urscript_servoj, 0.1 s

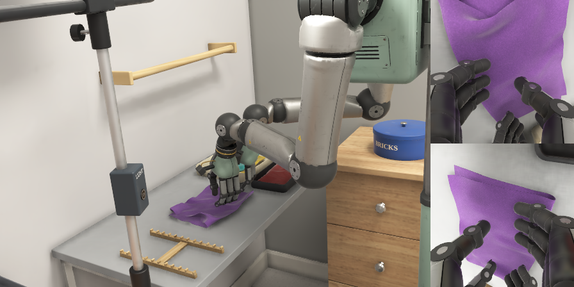R joints 10 13 -30 95 -32 -72 -127, 525 -66 809, 37 11 -92, -91 -19 -38, 30, tips 0 -25 145, 23 23 147, 0 23 147, -23 23 147. L joints 6 -1 -33 92 28 -81 162, 511 34 811, 28 -6 -96, 88 -39 27, 30, tips 0 25 145, 23 -23 147, 0 -23 147, -23 -24 147. Torso joints 846. Base. Camera -246 1092 1393, 55 -78 -31, -83 -55 -9
servoj([0.1685, 0.2206, -0.5298, 1.6498, -0.5633, -1.2529, -2.2209]) # right
rq_move(194) # right
set_thumb([0.000, -0.025, 0.145]) # right
set_index([0.023, 0.023, 0.147]) # right
set_middle([0.000, 0.023, 0.147]) # right
set_ring([-0.023, 0.023, 0.147]) # right
servoj([0.1022, -0.0240, -0.5842, 1.6046, 0.4932, -1.4192, 2.8227]) # left
rq_move(194) # left
set_thumb([0.000, 0.025, 0.145]) # left
set_index([0.023, -0.023, 0.147]) # left
set_middle([0.000, -0.023, 0.147]) # left
set_ring([-0.023, -0.024, 0.147]) # left
set_torso([0.846])
set_base([0.000, 0.000, 0.0000])

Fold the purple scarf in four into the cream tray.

servoj([0.1683, 0.2166, -0.5328, 1.6475, -0.5503, -1.2611, -2.2103]) # right
rq_move(188) # right
set_thumb([0.000, -0.027, 0.144]) # right
set_index([0.023, 0.026, 0.147]) # right
set_middle([0.000, 0.026, 0.147]) # right
set_ring([-0.023, 0.026, 0.147]) # right
servoj([0.1056, -0.0210, -0.5688, 1.6011, 0.4232, -1.4235, 2.8694]) # left
rq_move(187) # left
set_thumb([0.000, 0.028, 0.145]) # left
set_index([0.023, -0.026, 0.147]) # left
set_middle([0.000, -0.026, 0.147]) # left
set_ring([-0.023, -0.026, 0.147]) # left
set_base([0.000, 0.000, 0.0003])
